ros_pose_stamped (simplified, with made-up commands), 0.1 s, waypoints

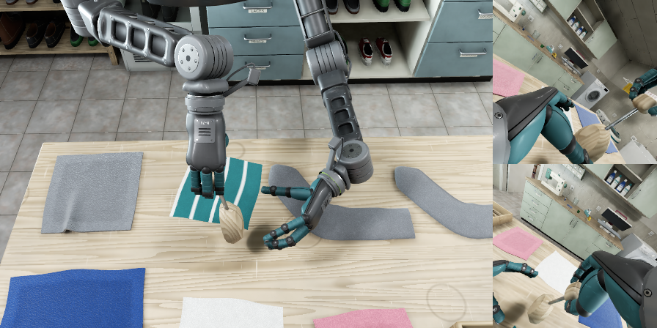R 714 47 280, 0 -1 -100, 100 -8 0, 31, tips 15 22 125, 21 68 125, 4 68 125, -13 66 121. L 716 143 150, -1 -98 -22, -100 1 0, 96, tips 15 12 123, 21 -106 124, 4 -106 125, -13 -107 122. Base. Camera 1162 93 932, -59 1 -80, 4 100 -2
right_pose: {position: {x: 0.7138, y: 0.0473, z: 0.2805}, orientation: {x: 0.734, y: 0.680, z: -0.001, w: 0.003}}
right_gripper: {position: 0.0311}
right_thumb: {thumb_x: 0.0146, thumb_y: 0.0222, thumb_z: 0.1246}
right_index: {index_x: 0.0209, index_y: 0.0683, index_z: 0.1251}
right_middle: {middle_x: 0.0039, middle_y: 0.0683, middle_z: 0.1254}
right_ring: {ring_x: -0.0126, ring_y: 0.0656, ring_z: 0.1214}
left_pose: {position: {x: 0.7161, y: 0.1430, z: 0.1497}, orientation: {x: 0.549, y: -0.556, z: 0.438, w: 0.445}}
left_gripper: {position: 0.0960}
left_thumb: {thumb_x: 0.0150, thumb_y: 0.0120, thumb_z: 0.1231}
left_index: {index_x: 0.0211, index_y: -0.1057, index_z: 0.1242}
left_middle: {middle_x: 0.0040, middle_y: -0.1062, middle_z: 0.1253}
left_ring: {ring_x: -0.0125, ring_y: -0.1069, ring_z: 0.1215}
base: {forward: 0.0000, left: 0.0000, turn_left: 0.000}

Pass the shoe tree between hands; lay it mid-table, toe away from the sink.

right_pose: {position: {x: 0.7142, y: 0.0473, z: 0.2812}, orientation: {x: 0.731, y: 0.683, z: -0.002, w: -0.001}}
right_gripper: {position: 0.0167}
right_thumb: {thumb_x: 0.0160, thumb_y: 0.0391, thumb_z: 0.1211}
right_index: {index_x: 0.0211, index_y: 0.0593, index_z: 0.1232}
right_middle: {middle_x: 0.0041, middle_y: 0.0636, middle_z: 0.1233}
right_ring: {ring_x: -0.0125, ring_y: 0.0646, ring_z: 0.1211}
left_pose: {position: {x: 0.7134, y: 0.0621, z: 0.1294}, orientation: {x: 0.552, y: -0.564, z: 0.430, w: 0.439}}
base: {forward: 0.0000, left: 0.0003, turn_left: 0.000}
